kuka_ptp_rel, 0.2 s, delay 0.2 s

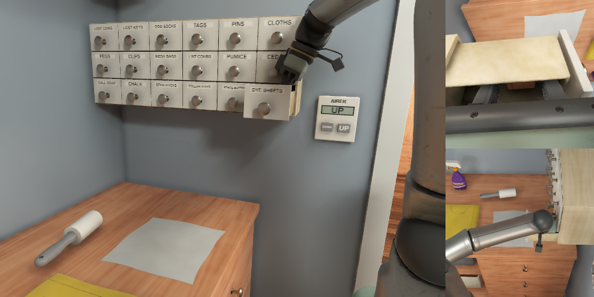R joints -63 16 -129 105 35 77 -71, 337 -274 375, 40 0 -92, 1 100 0, 49. Torso joints 531. Camera 233 473 433, 30 -92 -23, -95 -32 3

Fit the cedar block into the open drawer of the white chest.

PTP_REL {A1 3.42, A2 2.25, A3 -1.26, A4 -3.74, A5 1.69, A6 6.46, A7 -1.41}
